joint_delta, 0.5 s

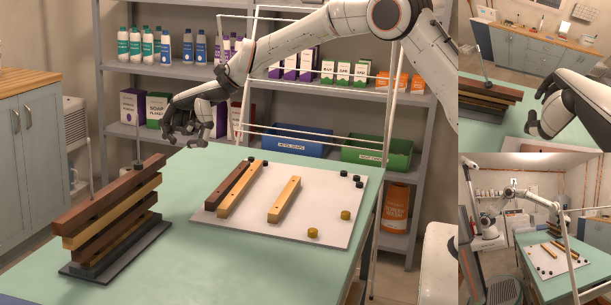R joints 25 41 75 33 43 -48, 800 -195 175, 8 34 -94, 98 -19 1, 19, tips 24 39 154, 24 95 157, 9 62 105, -14 57 93, -31 56 84. Torso joints 575. Base. Camera 221 1047 664, 32 -88 -34, -94 -35 2

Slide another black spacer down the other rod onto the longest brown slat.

R590520526544453472501t500500500m500500499r500501500l501500500 B500500500
